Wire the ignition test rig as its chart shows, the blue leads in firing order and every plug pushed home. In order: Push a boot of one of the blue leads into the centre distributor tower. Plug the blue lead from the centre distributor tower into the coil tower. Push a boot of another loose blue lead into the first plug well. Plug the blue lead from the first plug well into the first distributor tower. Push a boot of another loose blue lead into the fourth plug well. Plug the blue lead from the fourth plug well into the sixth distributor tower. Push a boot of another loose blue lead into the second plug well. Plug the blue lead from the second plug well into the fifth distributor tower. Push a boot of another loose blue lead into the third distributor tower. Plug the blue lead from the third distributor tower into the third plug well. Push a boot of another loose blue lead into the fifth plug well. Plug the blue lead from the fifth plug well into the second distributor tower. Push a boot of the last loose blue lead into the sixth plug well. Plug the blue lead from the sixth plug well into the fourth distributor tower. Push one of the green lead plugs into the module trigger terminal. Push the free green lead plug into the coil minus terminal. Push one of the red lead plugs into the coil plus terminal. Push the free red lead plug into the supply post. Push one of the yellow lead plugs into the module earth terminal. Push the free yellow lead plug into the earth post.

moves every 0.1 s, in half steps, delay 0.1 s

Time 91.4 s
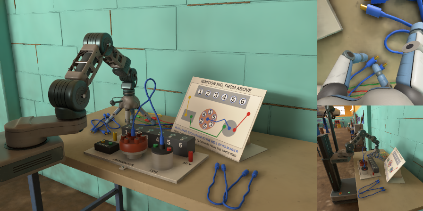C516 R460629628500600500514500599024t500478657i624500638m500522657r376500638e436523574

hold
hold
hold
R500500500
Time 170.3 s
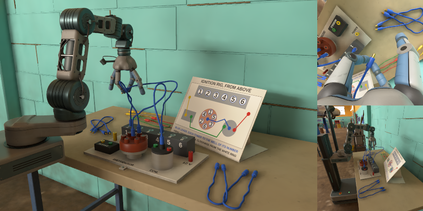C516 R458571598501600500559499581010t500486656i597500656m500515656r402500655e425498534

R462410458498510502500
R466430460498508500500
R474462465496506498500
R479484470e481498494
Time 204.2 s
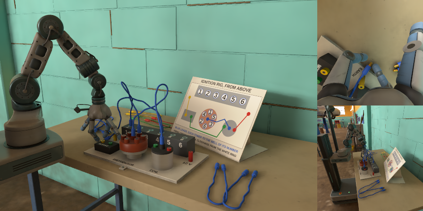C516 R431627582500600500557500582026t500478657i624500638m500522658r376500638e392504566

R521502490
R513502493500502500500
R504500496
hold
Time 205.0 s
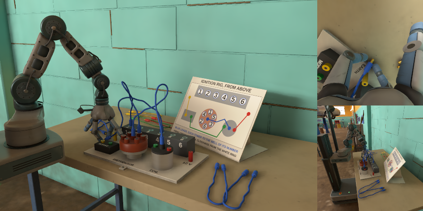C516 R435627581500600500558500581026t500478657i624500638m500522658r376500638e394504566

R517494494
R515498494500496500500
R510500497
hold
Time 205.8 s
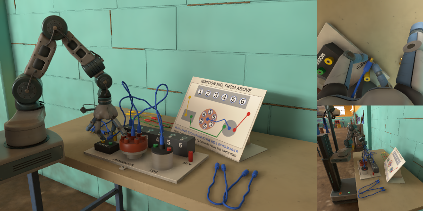C516 R438626580500600500556500583019t500481657i624500638m500520658r376500638e396505565

Rt500505500m500494500
Rt500505500m500495500
Rt500505500m500494500
Rt500503498m500495497r501500501
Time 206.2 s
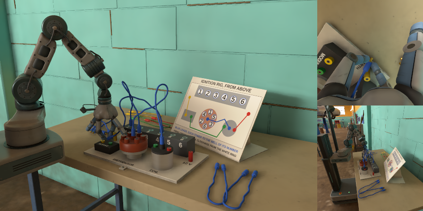C516 R438626580500600500556500583012t500485658i624500638m500516659r376500638e396504565

Rt500509495i496500503m500486493r505500504
Rt500514493i493500506m500479488r507500506
Rt500515493m500478488
Ri493500505r507500505
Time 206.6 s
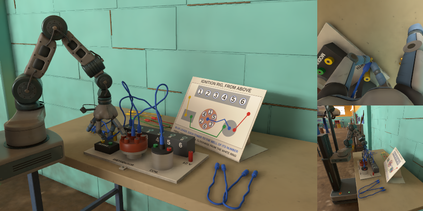C516 R438626580500600500556500583008t500487657i619500643m500514658r381500642e396505565

R500492498i493500505r507500505
R500480498i493500505r507500505
R499468494500502500500i493500505r507500505
R497460490500506500500i493500505r507500505
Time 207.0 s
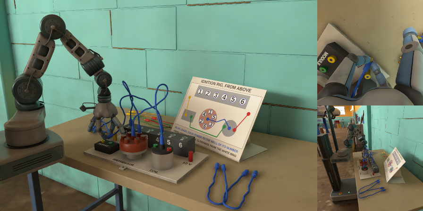C516 R437623579500600500556500583008t500488657i611500648m500514658r389500648e393503564

R498454484500508500500i493500504r507500504
R498454482500508500500i493500504r507500504
R498460484500506500500i494500504r508500504
R497470488500504500500i493500503r507500504
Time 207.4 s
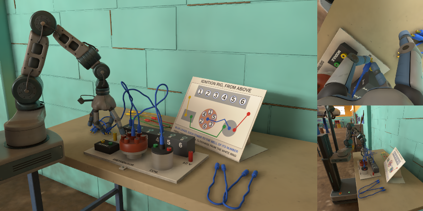C516 R437613576501600500561500579008t500488657i603500653m500514658r397500653e385500561

R499484494
R500494498500502502500i499500500r504500502
Ri498500501
hold
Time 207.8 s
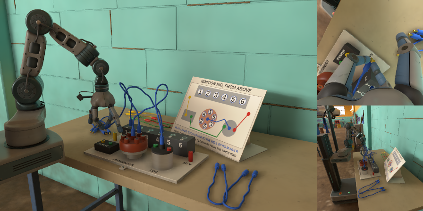C516 R437611575500600500562500578008t500488657i599500655m500514658r402500656e384499560

hold
R505488492495502493500
R510474485489504487500
R510462477484506480500
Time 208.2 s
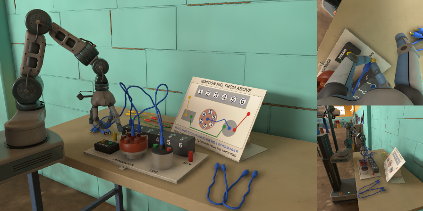C516 R438608573505600496563500578008t500488657i597500656m500514658r403500656e381498560

R515458471480506478500
R521460470478506476500
R529466469478506476500
R536474466478506476500
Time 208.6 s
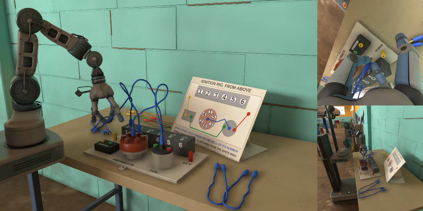C516 R443600567521596482567500575008t500488657i597500656m500514658r403500656e374497559

R540482464480504478500
R542488466480502478500t500512493m500480488
R544490466480502478500
R546492467482502480500
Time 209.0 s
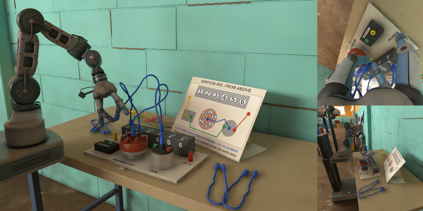C516 R452597559535588468568499573008t500488657i597500656m500514658r403500656e376498561

R546494465484502480500
R542500466486502482500e523514514
R535506470489502487500
R529514473493500493500
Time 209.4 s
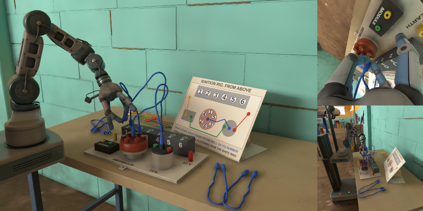C516 R461596552544580459569498572008t500487657i597500656m500514658r403500656e381500564

R527518477
R520520480
R516516484500500498500
R509512491
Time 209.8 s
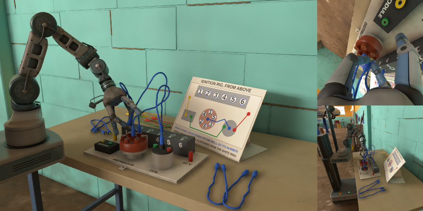C516 R466600547545579458569499572008t500487657i597500656m500514658r403500656e386502564

hold
hold
R500498500
hold
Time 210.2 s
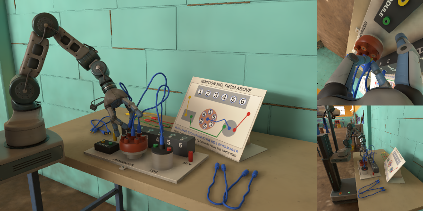C516 R466601547545579458569498572008t500487657i597500656m500514658r403500656e387502564

hold
hold
R502506498
R504512496
R504514496
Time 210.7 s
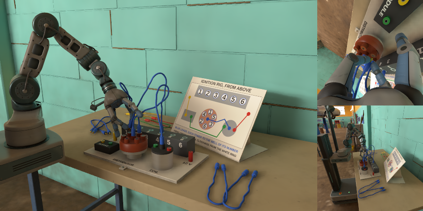C516 R466602546546579458569498572008t500487657i597500656m500514658r403500656e388502565

R502512498
R500510500
R500508500
hold
